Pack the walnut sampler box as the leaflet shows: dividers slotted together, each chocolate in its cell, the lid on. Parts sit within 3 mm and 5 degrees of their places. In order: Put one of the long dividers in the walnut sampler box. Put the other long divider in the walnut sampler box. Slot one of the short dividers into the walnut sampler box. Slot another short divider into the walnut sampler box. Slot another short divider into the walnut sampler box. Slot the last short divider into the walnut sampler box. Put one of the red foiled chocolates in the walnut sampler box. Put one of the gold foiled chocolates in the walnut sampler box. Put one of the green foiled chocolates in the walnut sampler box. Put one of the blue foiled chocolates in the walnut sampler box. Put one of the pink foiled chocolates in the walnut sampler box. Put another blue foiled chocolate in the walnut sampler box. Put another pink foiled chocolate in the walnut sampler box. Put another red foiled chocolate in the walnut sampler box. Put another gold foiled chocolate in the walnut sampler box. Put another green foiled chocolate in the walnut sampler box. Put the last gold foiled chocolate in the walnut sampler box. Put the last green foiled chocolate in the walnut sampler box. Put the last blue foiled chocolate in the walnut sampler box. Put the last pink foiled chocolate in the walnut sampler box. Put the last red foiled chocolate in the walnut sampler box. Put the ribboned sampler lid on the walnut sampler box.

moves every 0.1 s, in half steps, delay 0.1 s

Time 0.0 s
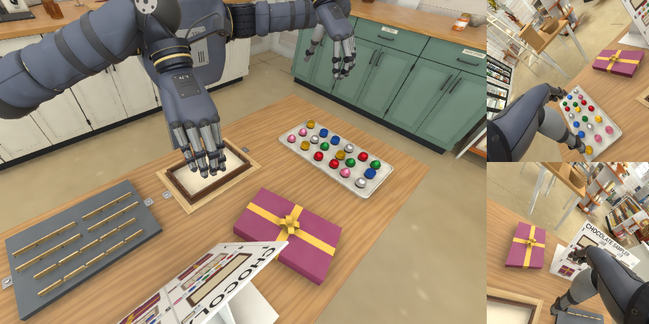C546 R486569332500600500551500414096t515488623i521606624m504606625r487607622l472604602e399552344 L556559405500600500448500586096t515512623i521394624m504394625r487393622l472396602e585545487

hold
B496500494
B487500479
R496498502 B476501460
L492496504 B468502446
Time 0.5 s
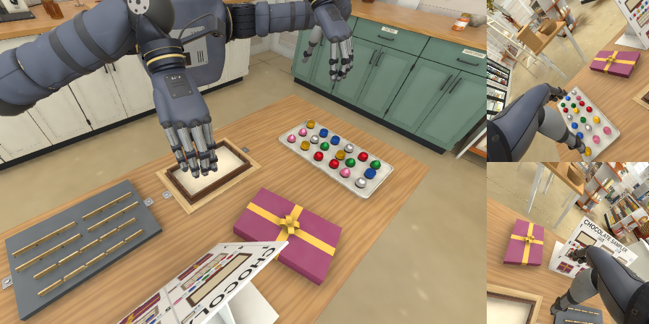C546 R480570333499600500548501412096t515488623i521606624m504606625r487607622l472604602e395552347 L553560403499600500452499588096t515512623i521394624m504394625r487393622l472396602e584545486

R488496504 L490494504 B466502443
B470501451
B478501466
R512502498 B490500485
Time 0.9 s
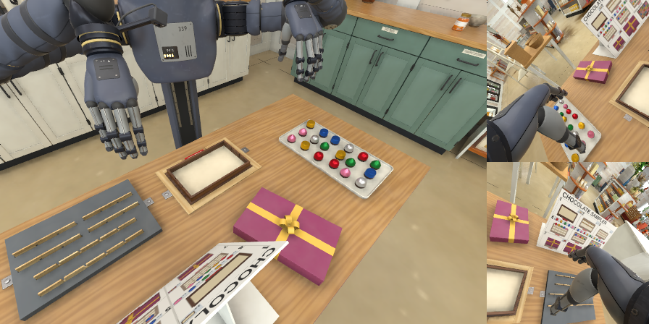C546 R450569342500600500534500406096t515488623i521606624m504606625r487607622l472604602e370552369 L534559401500600500466500594096t515512623i521394624m504394625r487393622l472396602e579545476

R510502496 L508504498
hold
hold
L496498502
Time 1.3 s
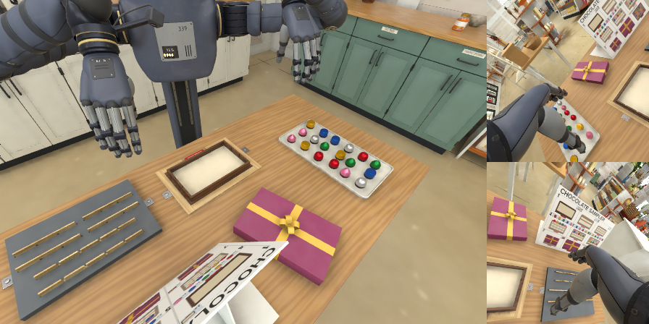C546 R450569343500600500533500406096t515488623i521606624m504606625r487607622l472604602e367552373 L534560400500600500467500594096t515512623i521394624m504394625r487393622l472396602e578545475

hold
hold
hold
hold
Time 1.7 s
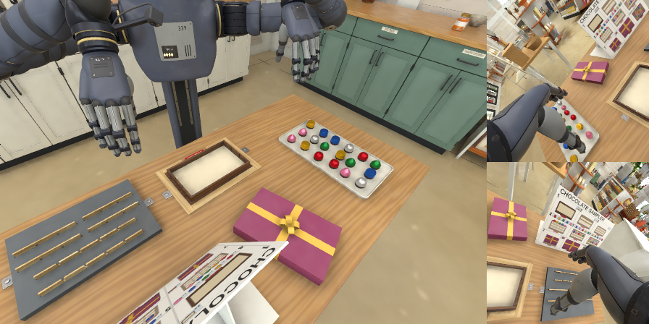C546 R450569343500600500533500406096t515488623i521606624m504606625r487607622l472604602e367552373 L533559400500600500467500594096t515512623i521394624m504394625r487393622l472396602e578545475

Ri499500500m500493500r500499500
Ri497500500m500467494r500480501l501492504
Ri495500500m501445473r501448487l503463506
Ri495500500m502449457r502438457l507439486
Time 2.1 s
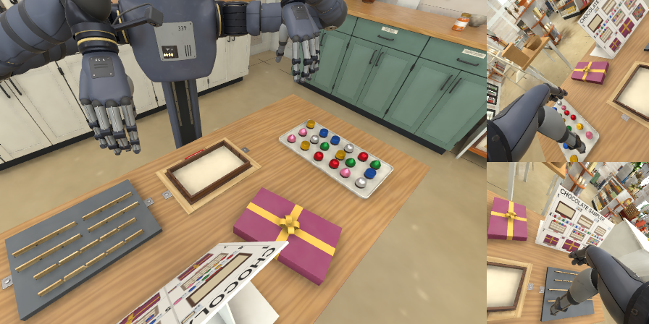C546 R449569343500600500533500406092t515488623i519606624m504583623r487594623l472599605e367552373 L533559400500600500467500594096t515512623i521394624m504394625r487393622l472396602e578545475

Rm502473461r502459447l506447460
Rm501492478r502486461l505474456
Rm500498492r501499488l501496474
Rm500499495r500500498l500500492
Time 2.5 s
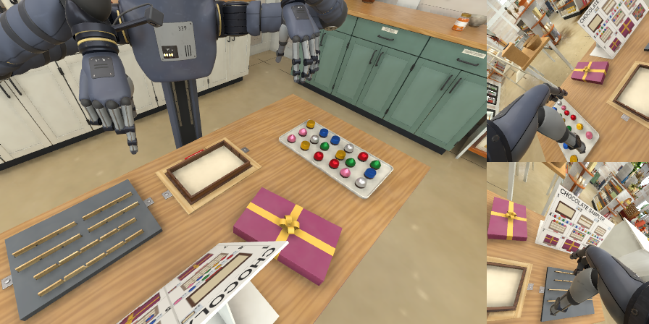C546 R449569343500600500533500406072t515488623i515605624m506544579r490540569l479538567e367552373 L533559400500600500467500594096t515512623i521394624m504394625r487393622l472396602e578545475

Rr500500498l500500498
Rr500500498l500500498
Rr500500498
Rr500500498l500500498 Li499500500m500508500r500502501
Rl500500498 Li497500500m500530494r500525500l501510505
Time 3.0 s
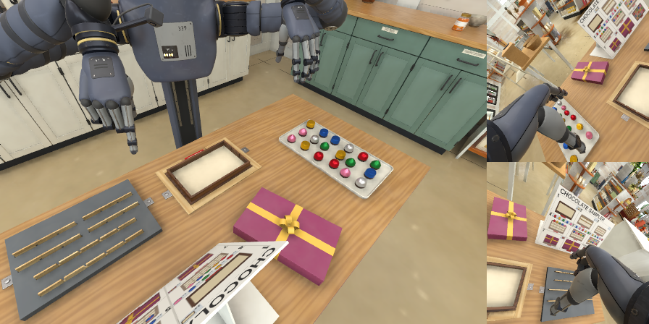C546 R449569343500600500533500406072t515488623i515605624m506543575r490540567l479539562e367552373 L533559400500600500467500594096t515512623i521394624m504394625r487393622l472396602e578545475

Li495500500m501553474r501555484l504540505
Li495500500m502551453r502559458l507562483
Lm502529457r502537446l506551456
Lm501509476r501512463l503524456
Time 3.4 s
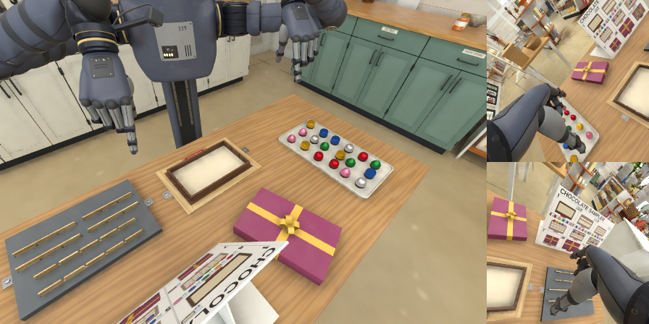C546 R449569343500600500533500406072t515488623i515605624m506543575r490540566l479539560e367552373 L533559400500600500467500594073t515512623i516395624m505453589r489455593l477451598e578545475

Lm500501492r501501485l500502476
Lr500500496l500499492
Lm500500499l500499497
Lr500500499
Ll501500498
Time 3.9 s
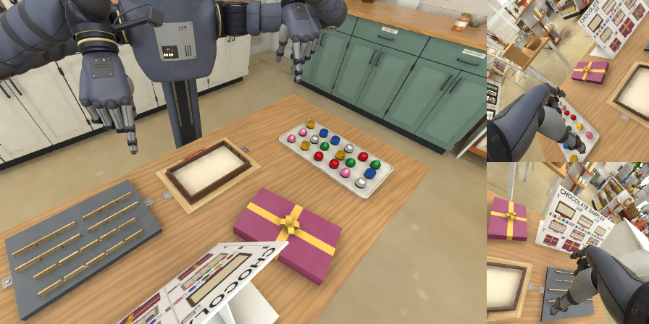C546 R449569343500600500533500406072t515488623i515605624m506543575r490540566l479539560e367552373 L533559400500600500467500594072t515512623i515395624m506456574r490460566l478461561e578545475

hold
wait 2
R494510492500498500500t500505502i500489502 Lt500495502i500511502
R486522482500494500500t500512501i500483498 Lt500488501i500517498
R480532474500492500500i500484496 Li500516496
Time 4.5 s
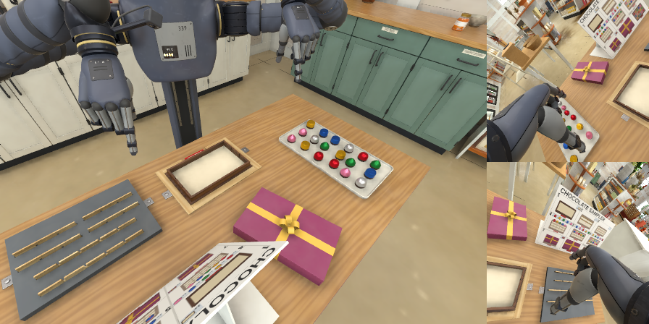C546 R449570342500600500534500406066t515491624i515599625m506543575r490540566l479539560e366552373 L533559400500600500467500594066t515509624i515401625m506456574r490460566l479461559e578545475

R478536472500492500500t500511499i500488488 Lt500489499i500512488
R476536470500490500500t500510494i501488485 Lt500490494i501512485
R476536470500490500500t500512487i501489488 Lt500488487i501511488
R478536472500492500500t500511484i501490494 Lt501489484i501505494
